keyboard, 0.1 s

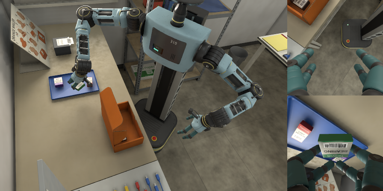R -295 938 798, -35 91 24, -54 1 -84, 52, tips 19 -33 131, 19 35 131, -19 9 126, -19 -9 126. L 335 866 493, -35 91 24, 55 -1 83, 87, tips 19 51 132, 19 -52 131, -19 -52 131, -19 52 131. Base. Camera 1794, 10 78 62, 99 -13 0

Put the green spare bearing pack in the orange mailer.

R> d12 r3 q4 x15 L> x1
